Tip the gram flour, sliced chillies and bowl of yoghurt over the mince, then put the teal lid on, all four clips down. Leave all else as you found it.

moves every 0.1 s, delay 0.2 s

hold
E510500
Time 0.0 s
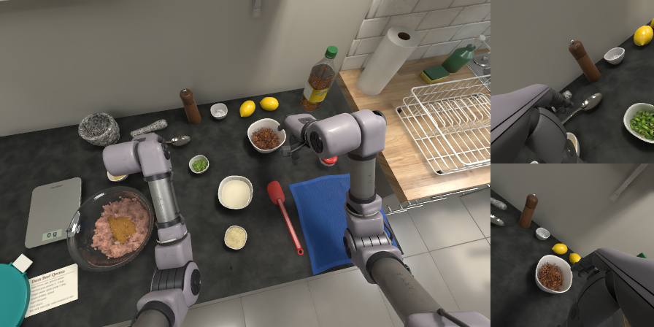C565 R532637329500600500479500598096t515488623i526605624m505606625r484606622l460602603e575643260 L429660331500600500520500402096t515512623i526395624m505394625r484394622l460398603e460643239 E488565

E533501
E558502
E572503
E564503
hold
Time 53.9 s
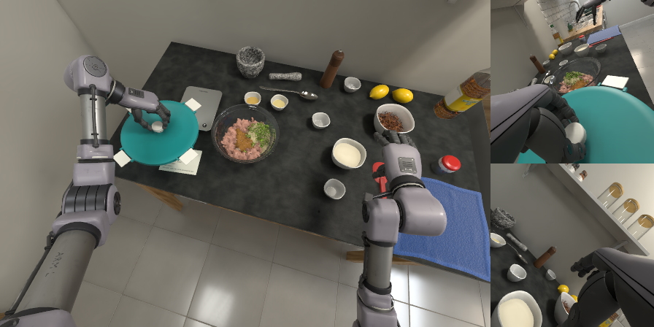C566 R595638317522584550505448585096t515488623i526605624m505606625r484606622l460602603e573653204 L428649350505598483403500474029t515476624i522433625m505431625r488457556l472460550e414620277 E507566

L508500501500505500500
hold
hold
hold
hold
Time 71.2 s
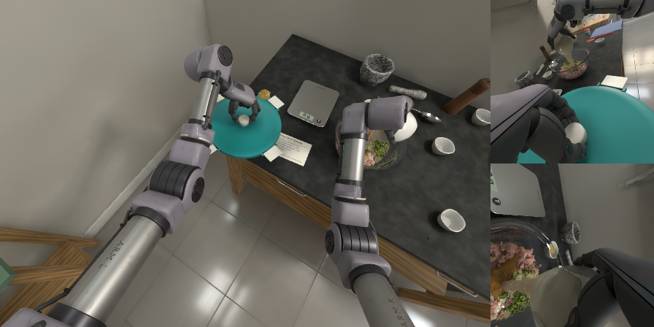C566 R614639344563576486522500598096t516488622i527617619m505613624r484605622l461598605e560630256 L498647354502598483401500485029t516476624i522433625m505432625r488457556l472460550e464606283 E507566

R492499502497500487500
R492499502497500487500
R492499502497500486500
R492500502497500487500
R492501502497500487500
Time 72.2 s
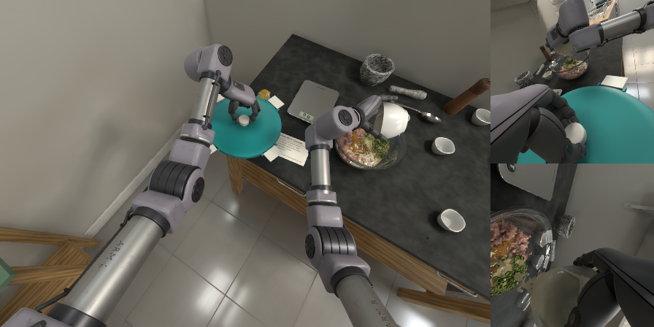C566 R606638345591536480522500598096t516488622i527617619m505613624r484605622l461598605e548632254 L498647354502598483401500485029t516476624i522433625m505432625r488457556l472460550e464606283 E507566

R493503502497500487500
R494503501497500488500
R495502501498500490500
R497501501498500493500
R499500501499500496500
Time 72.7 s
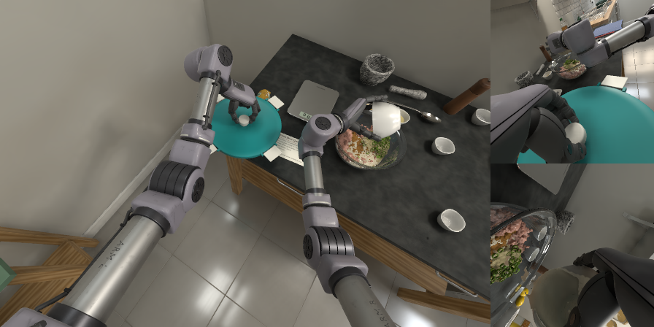C566 R603639346597514478522500598096t516487622i527617619m505613624r484605622l461598605e547632254 L498647354503598483401500485029t516476624i522433625m505432625r488457556l472460550e464606283 E507566

R500500501
hold
Lt502472491
hold
hold
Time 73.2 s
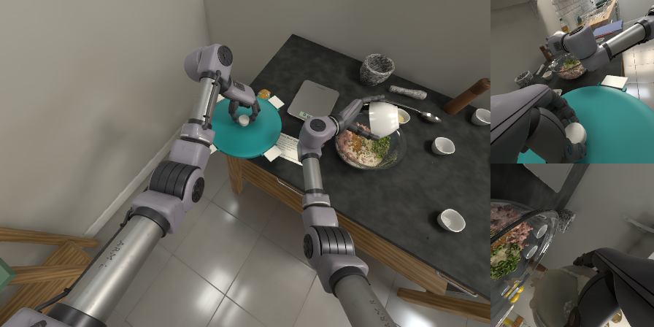C566 R602639346597509478522500598096t516487622i527617619m505613624r484605622l461598605e547632254 L498647354503598483401500485029t516476624i522433625m505432625r488457556l472460550e464606283 E507566

R502498500501500504500
R505497499502500508500t498532503i498475508
R509494498503500515500
R513494497505500521500
R515493498506500525500
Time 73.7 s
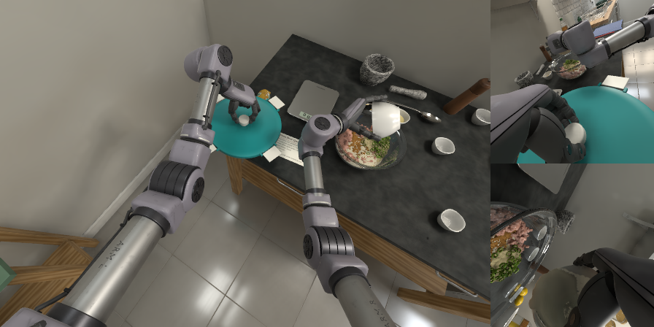C566 R603639346596517478522500598096t516487622i527617619m505613624r484605622l461598605e547632254 L498647354503598483401500485029t515476624i522433625m505431625r488457556l472460550e464606283 E507566

R516495497506500525500
R516495497506500526500
R516498497506500526500
R517499497507500527500
R517501497507500527500
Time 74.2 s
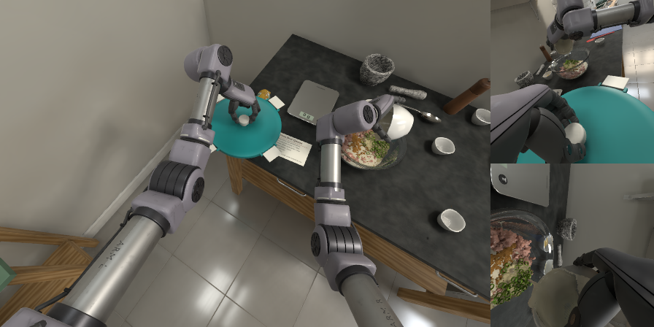C566 R611638345578560483522500598096t515488622i527617619m505613624r484605622l461598605e552631255 L498647354503598483401500485029t515476624i522433625m505431625r488457556l472460550e464606283 E507566

R516501497506500527500
R515500497506500526500
R515498497506501527500
R514497497506500527500
R513497498507500527500
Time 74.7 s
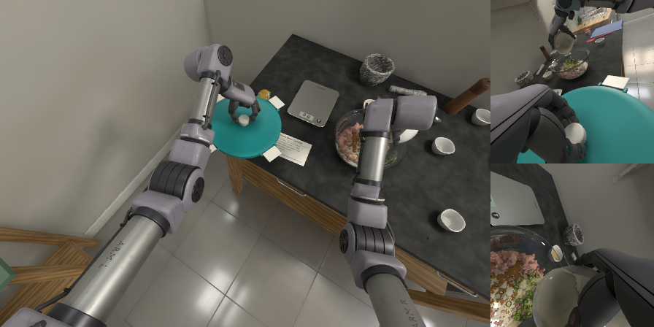C566 R618640343537593492522500598096t515488622i527617619m505613624r484605622l461598605e572628255 L498647354503598483401500485029t515476624i522433625m505431625r488457556l472460550e464606283 E507566

R512497498507500526500
R511498498506500526500
R510498498505500524500
R507499499504501518500t501532503i498475508
R504499499503501513500
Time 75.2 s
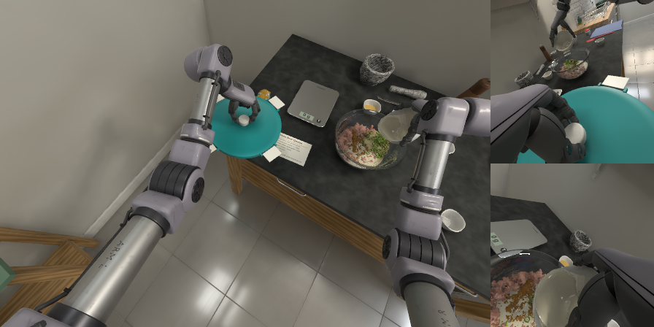C566 R622640342495600501521500598096t514488622i527617619m505613624r484606622l461598605e589624250 L498647354503598483401500485029t515476624i522433625m505431625r488457556l472460550e464606283 E507566

hold
R501499500501500502500
hold
Lt504472491
hold
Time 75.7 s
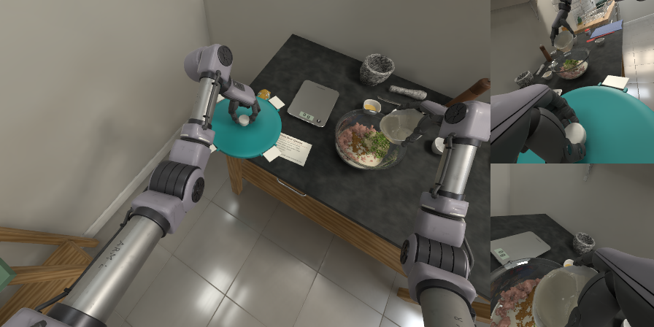C566 R623639342480598505522500598096t515488622i527617619m505613624r484606622l461598605e597621247 L498647354503598483401500485029t515476624i522433625m505431625r488457556l472460550e464606283 E507566

hold
B502494496
B505484489
B509471480
B512459472
